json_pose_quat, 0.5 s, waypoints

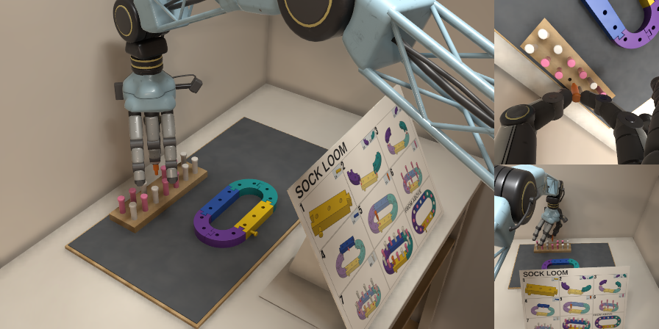R 916 -194 124, -9 8 -99, -69 72 12, 9, tips 0 -18 175, 30 108 169, 0 14 177, -30 108 169. Base. Camera 205 522 823, 45 -67 -59, -82 -57 2
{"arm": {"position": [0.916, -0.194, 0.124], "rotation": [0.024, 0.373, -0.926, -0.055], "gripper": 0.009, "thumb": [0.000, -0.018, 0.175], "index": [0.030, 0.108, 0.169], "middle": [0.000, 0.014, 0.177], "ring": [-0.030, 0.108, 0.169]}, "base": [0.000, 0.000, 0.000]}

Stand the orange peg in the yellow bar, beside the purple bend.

{"arm": {"position": [0.810, -0.202, 0.138], "rotation": [0.020, 0.287, -0.956, -0.061], "gripper": 0.000, "thumb": [0.000, -0.008, 0.172], "index": [0.030, 0.098, 0.175], "middle": [0.000, -0.001, 0.171], "ring": [-0.030, 0.095, 0.175]}}
